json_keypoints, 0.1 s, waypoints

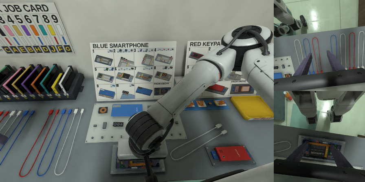R 257 -64 28, 0 1 -100, 22 98 1, 87. L 397 365 165, 0 0 -100, 20 98 0, 60. Base. Camera 147 -21 527, 66 -18 -73, -26 -97 0
{"right": {"points": [256.3, -64.5, 147.6, 245.0, -116.0, 27.3, 268.2, -11.2, 28.0]}, "left": {"points": [396.9, 364.7, 285.5, 404.5, 403.6, 165.4, 388.7, 325.6, 165.5]}, "base": [0.0, 0.0, 0.000]}

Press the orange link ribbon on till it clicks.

{"right": {"points": [255.8, -63.6, 140.5, 245.5, -116.2, 20.4, 267.6, -11.1, 20.5]}, "left": {"points": [396.9, 364.8, 285.4, 404.6, 403.4, 165.3, 389.0, 325.4, 165.5]}, "base": [-0.8, 0.0, 0.000]}
